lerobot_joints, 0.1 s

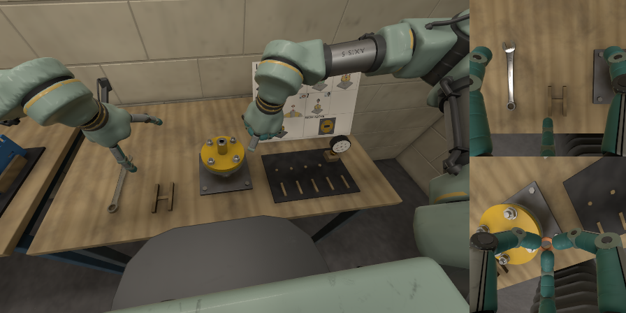R joints 107 36 -102 124 -121 93 31, 454 -124 1001, 24 5 -97, -84 -49 -23, 16, tips 0 -17 132, 13 7 133, -14 7 133. L joints 108 51 -100 132 -137 97 -7, 478 215 1030, 48 0 -88, 43 -87 23, 142, tips 0 82 147, 71 -41 147, -71 -41 147. Torso joints 358. Base. Head -8 52. Camera 100 -11 1386, 61 -9 -79, -14 -99 0
{"right_j1.pos": 107.1, "right_j2.pos": 35.9, "right_j3.pos": -101.5, "right_j4.pos": 123.6, "right_j5.pos": -121.3, "right_j6.pos": 93.1, "right_j7.pos": 30.6, "right_grip.pos": 11, "right_thumb_x.pos": 0.0, "right_thumb_y.pos": -17.2, "right_thumb_z.pos": 132.2, "right_index_x.pos": 12.9, "right_index_y.pos": 7.3, "right_index_z.pos": 132.5, "right_middle_x.pos": -13.6, "right_middle_y.pos": 7.4, "right_middle_z.pos": 132.6, "left_j1.pos": 108.2, "left_j2.pos": 51.0, "left_j3.pos": -100.3, "left_j4.pos": 132.1, "left_j5.pos": -137.0, "left_j6.pos": 97.2, "left_j7.pos": -7.1, "left_grip.pos": 100, "left_thumb_x.pos": 0.0, "left_thumb_y.pos": 81.8, "left_thumb_z.pos": 146.8, "left_index_x.pos": 70.6, "left_index_y.pos": -41.0, "left_index_z.pos": 146.6, "left_middle_x.pos": -71.1, "left_middle_y.pos": -40.9, "left_middle_z.pos": 146.7, "t1.pos": 358.2, "forward.pos": 0.0, "left.pos": 0.0, "turn_left.pos": 0.0, "pan.pos": -8.2, "tilt.pos": 51.6}

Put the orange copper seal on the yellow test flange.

{"right_j1.pos": 105.9, "right_j2.pos": 24.9, "right_j3.pos": -100.0, "right_j4.pos": 108.4, "right_j5.pos": -111.4, "right_j6.pos": 95.8, "right_j7.pos": 23.7, "right_grip.pos": 0, "right_thumb_x.pos": 0.0, "right_thumb_y.pos": -13.7, "right_thumb_z.pos": 129.8, "right_index_x.pos": 8.2, "right_index_y.pos": 4.7, "right_index_z.pos": 129.1, "right_middle_x.pos": -9.3, "right_middle_y.pos": 4.6, "right_middle_z.pos": 130.2, "left_j1.pos": 108.2, "left_j2.pos": 51.1, "left_j3.pos": -100.2, "left_j4.pos": 132.2, "left_j5.pos": -137.0, "left_j6.pos": 97.2, "left_j7.pos": -7.1, "left_grip.pos": 100, "left_thumb_x.pos": 0.0, "left_thumb_y.pos": 81.6, "left_thumb_z.pos": 147.3, "left_index_x.pos": 70.5, "left_index_y.pos": -40.9, "left_index_z.pos": 146.6, "left_middle_x.pos": -70.4, "left_middle_y.pos": -41.2, "left_middle_z.pos": 146.4, "t1.pos": 357.9, "forward.pos": 0.0, "left.pos": 0.0, "turn_left.pos": 0.0, "pan.pos": -8.1, "tilt.pos": 51.6}
